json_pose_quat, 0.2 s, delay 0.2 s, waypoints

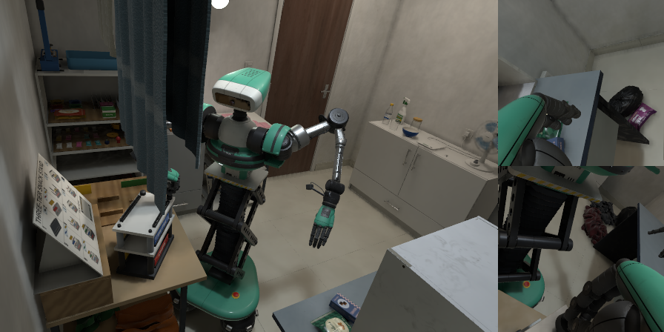R 392 -113 261, 1 0 -100, -76 65 0, 0, tips 16 43 124, 24 50 125, 6 49 125, -10 40 65, -22 39 58. L 171 482 151, -5 0 -100, -100 -1 5, 96, tips 15 12 123, 21 -106 124, 4 -106 125, -13 -107 122, -28 -104 102. Base. Camera 1298 556 1014, -83 -31 -47, -41 90 13
{"right": {"position": [0.392, -0.113, 0.261], "rotation": [0.005, -0.417, 0.909, 0.000], "gripper": 0.000, "thumb": [0.016, 0.043, 0.124], "index": [0.024, 0.050, 0.125], "middle": [0.006, 0.049, 0.125], "ring": [-0.010, 0.040, 0.065], "little": [-0.022, 0.039, 0.058]}, "left": {"position": [0.171, 0.482, 0.151], "rotation": [0.017, 0.711, -0.702, -0.015], "gripper": 0.096, "thumb": [0.015, 0.012, 0.123], "index": [0.021, -0.106, 0.124], "middle": [0.004, -0.106, 0.125], "ring": [-0.013, -0.107, 0.122], "little": [-0.028, -0.104, 0.102]}, "base": [0.000, 0.000, 0.000]}

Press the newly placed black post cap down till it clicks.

{"right": {"position": [0.391, -0.113, 0.253], "thumb": [0.017, 0.057, 0.118], "index": [0.022, 0.044, 0.123], "middle": [0.006, 0.044, 0.122], "ring": [-0.009, 0.040, 0.061], "little": [-0.021, 0.040, 0.055]}, "left": {"position": [0.172, 0.482, 0.152], "rotation": [0.019, 0.711, -0.703, -0.014]}}
